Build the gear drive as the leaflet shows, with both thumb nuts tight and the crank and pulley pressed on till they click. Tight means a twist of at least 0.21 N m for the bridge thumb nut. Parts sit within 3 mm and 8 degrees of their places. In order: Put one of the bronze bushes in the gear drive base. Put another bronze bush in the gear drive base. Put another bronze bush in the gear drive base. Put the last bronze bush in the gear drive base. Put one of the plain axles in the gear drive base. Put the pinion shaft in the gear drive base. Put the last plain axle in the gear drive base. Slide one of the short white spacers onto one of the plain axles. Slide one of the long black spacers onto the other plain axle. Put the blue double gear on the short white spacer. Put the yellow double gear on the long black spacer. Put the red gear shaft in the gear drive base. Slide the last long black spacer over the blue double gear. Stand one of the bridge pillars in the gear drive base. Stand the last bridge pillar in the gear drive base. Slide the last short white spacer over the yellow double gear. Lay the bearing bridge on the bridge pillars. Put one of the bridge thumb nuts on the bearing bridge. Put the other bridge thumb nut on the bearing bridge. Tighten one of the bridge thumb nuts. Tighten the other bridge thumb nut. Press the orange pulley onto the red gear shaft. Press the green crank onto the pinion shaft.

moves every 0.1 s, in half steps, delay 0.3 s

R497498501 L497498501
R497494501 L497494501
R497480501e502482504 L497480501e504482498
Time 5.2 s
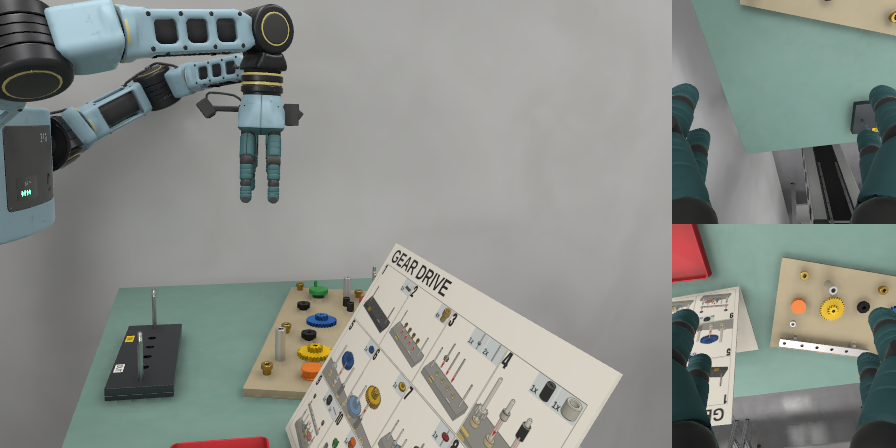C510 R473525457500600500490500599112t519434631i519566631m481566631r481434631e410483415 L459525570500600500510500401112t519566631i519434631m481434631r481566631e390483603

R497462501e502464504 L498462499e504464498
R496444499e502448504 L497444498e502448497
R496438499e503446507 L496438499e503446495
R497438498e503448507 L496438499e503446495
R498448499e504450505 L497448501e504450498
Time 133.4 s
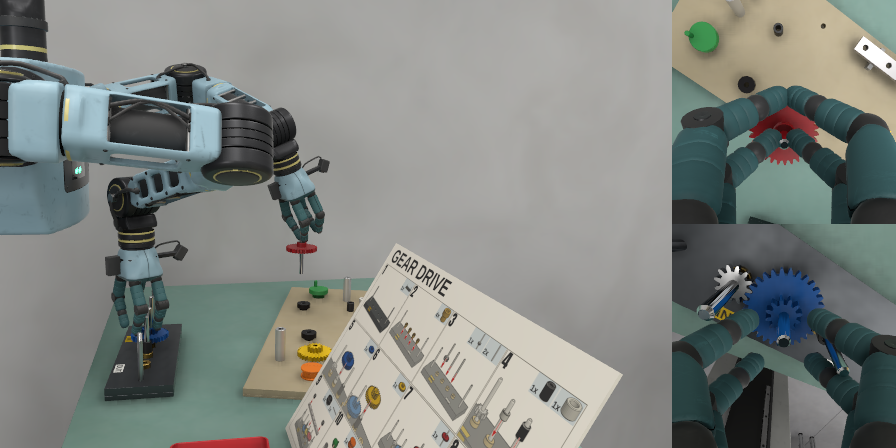C510 R418587485502600500568499427032t519475631i519524631m481523631r481477631e468509434 L488555535532593519551500414000t519508629i519496628m481491631r481510631e416483573

R573426499 Lt500494498i500507497m500513495r500487495
R615452501499502502500 Lt500492497i500511495m500516493r500484493
R647476500
R657490500499504502500 Lt500501500i500500499m500506497r500494497
R659498501 Lt500503501i500497501m500503498r500496498
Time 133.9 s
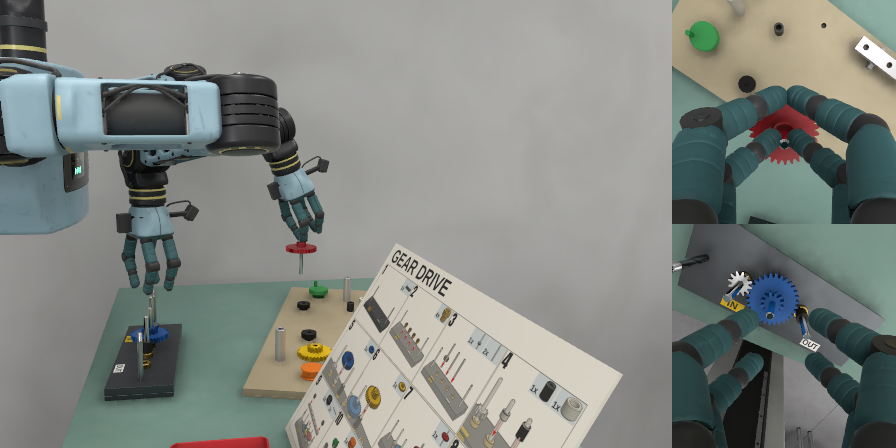C510 R423570486502600501568499427033t518475631i519525631m481524631r481476631e470499428 L488555535532593519551500414000t519508629i519495629m481491631r481510631e416483574

R659504501 Li500497501
R659512501501502498500 Lt500499500i500501500m500507498r500493498
R657522500501504498500 Lt500495498i500507497m500513495r500487495
R654536500 Lt500492497i500511495m500516493r500484493
R644550501
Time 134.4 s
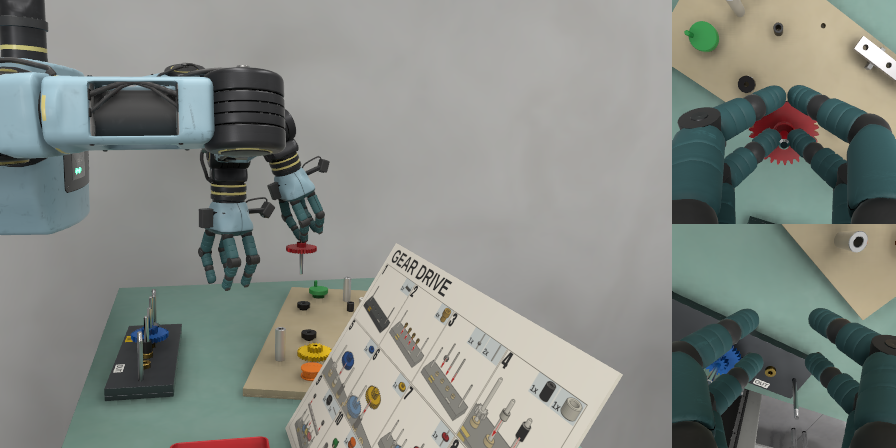C510 R459568486500600500567500426033t519475631i519525631m481524631r481476631e473499413 L488555535532593519551500414000t519510630i519493629m481490631r481510631e416483574

R605576501499502497500 Lt500501500i500499500m500506497r500494497
R563596499 Lt500503501i500497501m500504498r500497498
R526598501 Li500497501
R508582498 Lt500499499i500501499m500507497r500493497
R498550499 Lt500495497i500507496m500513494r500487494
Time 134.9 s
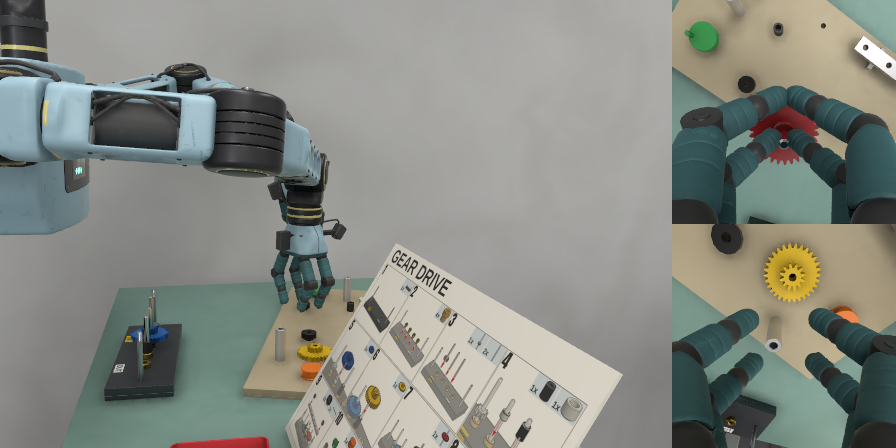C510 R489578487499600499565500424033t518475631i519525631m481524631r481476631e473505413 L488555535532593519551500414000t519509629i519495629m481490631r481510631e416483574

R497524498 Lt500492497i500511495m500516493r500484493
Lm500515493
Lt500501501i500500501m500506498r500494498
Lt500503501i500497502m500503499r500496499
R498496499 Li500497501
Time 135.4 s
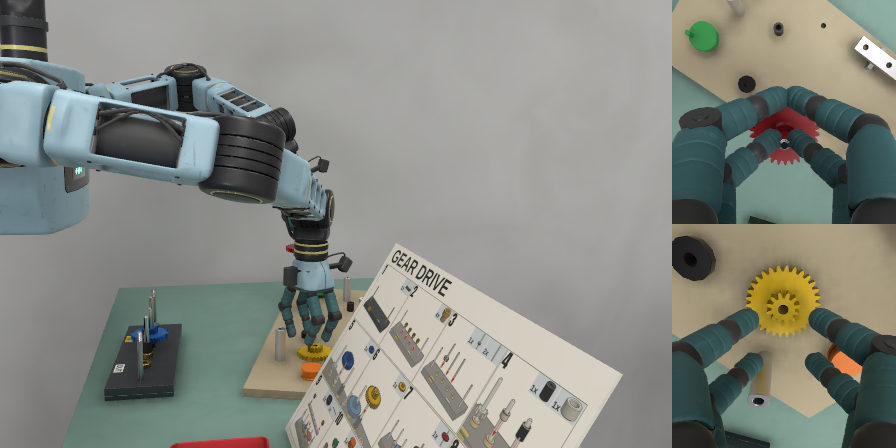C510 R491591487500600499565499424033t519475631i519525631m481524631r481476631e472512416 L488555535532593519551500414000t519507629i519496628m481491631r481510630e416483574

R497478498 Lt500499499i500501499m500506497r500493497
R494458494 Lt500495498i500507496m500513494r500487494
R494460494502500501500 Lt500492497i500511495m500516493r500484493
Lm500515493
Lt500501500i500500501m500506497r500494497
Lt500503501i500497501m500503498r500496498
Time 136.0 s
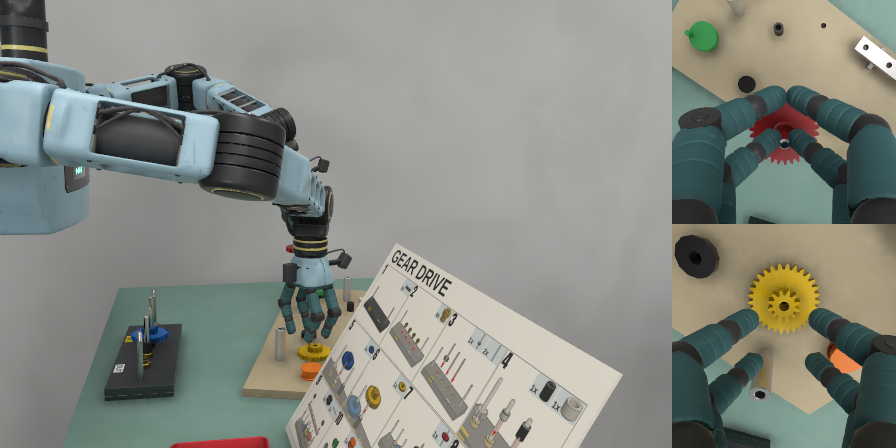C510 R491589486500600500565500424033t518475631i519525631m481524631r481476631e472511415 L488555535532593519551500414000t519508629i519495628m481491631r481510631e416483574

hold
Lt500499500i500501499m500507497r500493497
R498502499 Lt500494498i500508496m500514494r500487494
R497516501500510500500 Lt500492497i500511495m500516493r500485493
R496534502500518500500 Lr500485493
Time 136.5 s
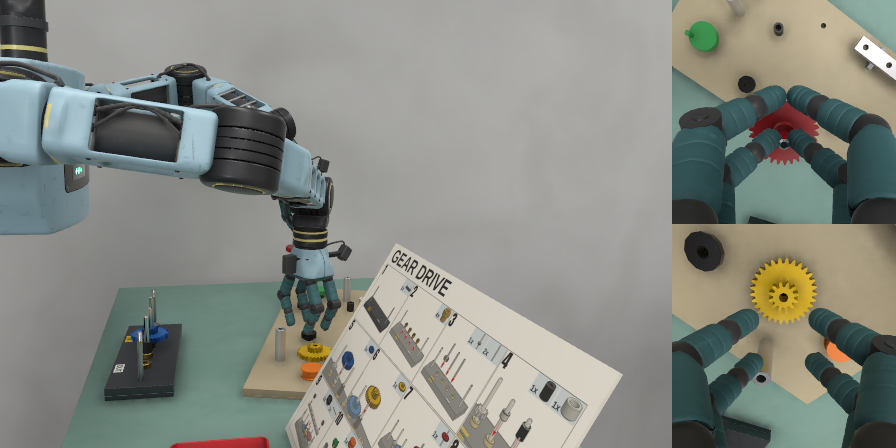C510 R491586486500600500565500424033t518475631i519525631m481524631r481476631e472510414 L488555535532593519551500414000t519510630i519493629m481490631r481510631e416483574

R496552499 Lt500501500i500499500m500506498r500494498
R496560499501508498500 Lt500503501i500497501m500503499r500496499
R497548498 Li500497501
R498528499 Lt500499500i500501500m500506498r500493498
R498514499 Lt500495497i500507496m500513494r500487494
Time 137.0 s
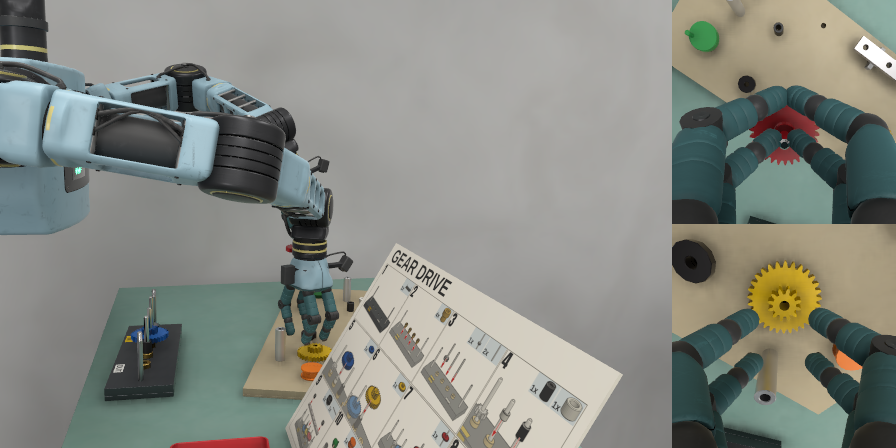C510 R491591487499600500559500420033t518475631i519525631m481524631r481476631e472512416 L488555535532593519551500414000t519508629i519495628m481491631r481510630e416483574

R498508499 Lt500493497i500511495m500516493r500484493
Lt500494497m500515492
Lt500501500i500500501m500506497r500494497
R499504497 Lt500503501i500496501m500504498r500497498
Li500497501
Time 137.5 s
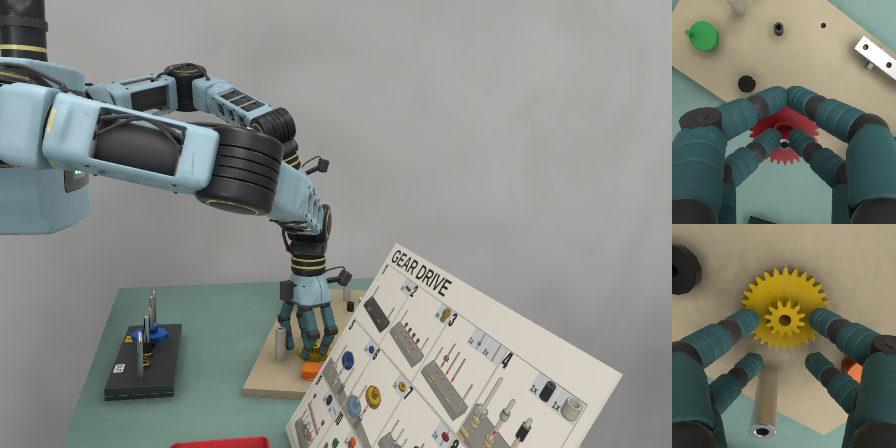C510 R490598487500600501559500419033t518476631i519525631m481524631r481476631e471516417 L488555535532593519551500414000t519508629i519496628m481491631r481510631e416483574

Lt500499500i500500499m500507497r500493497
Lt500494498i500508497m500512495r500487495
Lt500492497i500511495m500515493r500484493
Rt500505500i500495500m500496500r500505500 Lm500515493
Lt500501500i500499500m500506497r500494497
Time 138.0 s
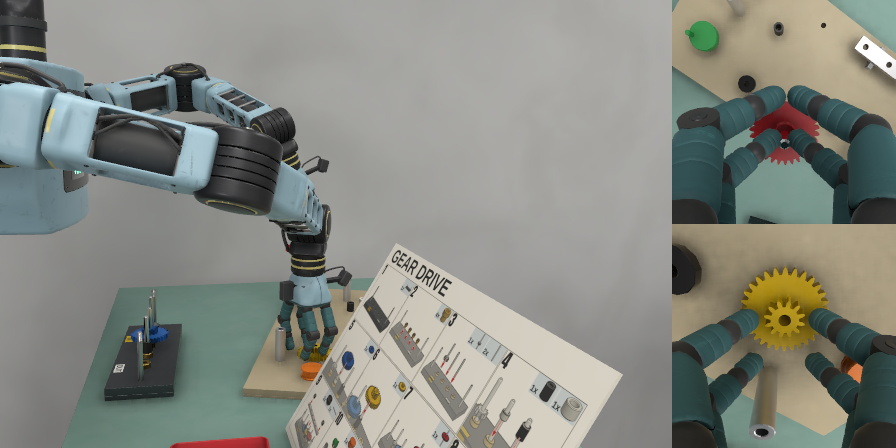C510 R490598487500600501559500419033t518475631i519525631m481524631r481476631e471516417 L488555535532593519551500414000t519509629i519494628m481491631r481511630e416483574

R498502499t500505500m500496500r500505500 Lt500503501i500497501m500504499r500497499
Rt500505500i500495500m500496500r500505500 Li500497501
Rt500505500m500496500r500505500 Lt500499500i500501500m500507498r500493498
R498502496t500502500i500501500m500496500 Lt500495498i500507497m500513494r500487495
Rt500503499i500496499m500497499r500503499 Lt500492497i500511495m500516492r500484493
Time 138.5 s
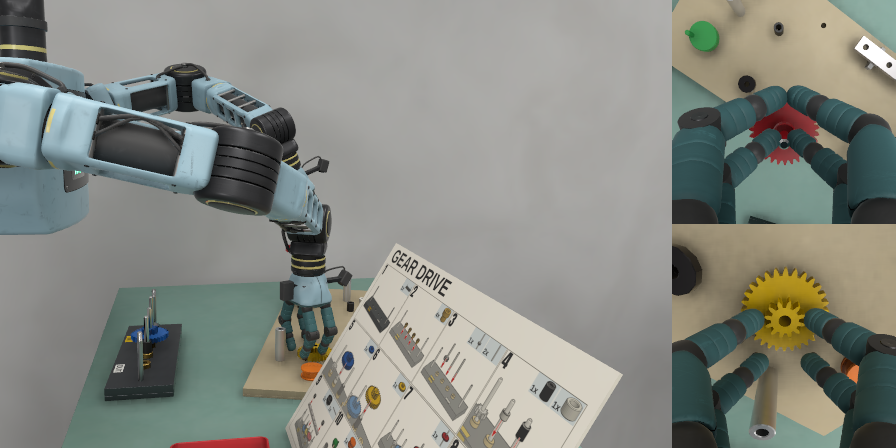C510 R490598487500600501559501419026t518480631i519521631m481520631r481481631e471516417 L488555535532593519551500414000t519510629i519494628m481490631r481511631e416483574

Rt500507497i500489496m500492497r500508496
Rt500511496i500483494m500487495r500514494 Lt500501500i500499500m500506497r500494497
R499500497i500483494m500488495 Lt500503501i500497501m500503498r500496498
R498496499t500511497 Li500497501
R498492499 Lt500499500i500501500m500507497r500494497
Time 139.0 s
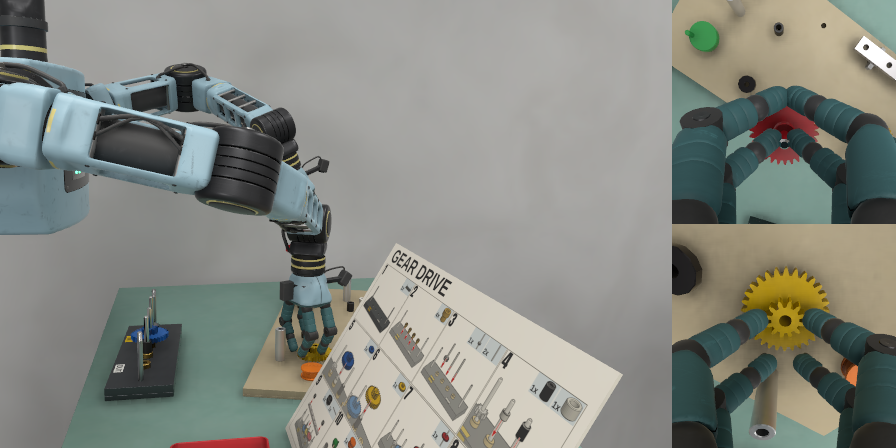C510 R490598487500600501559500419022t518482631i519520631m481513629r481489629e471516417 L488555535532593519551500414000t519507629i519496628m481491631r481510631e416483574

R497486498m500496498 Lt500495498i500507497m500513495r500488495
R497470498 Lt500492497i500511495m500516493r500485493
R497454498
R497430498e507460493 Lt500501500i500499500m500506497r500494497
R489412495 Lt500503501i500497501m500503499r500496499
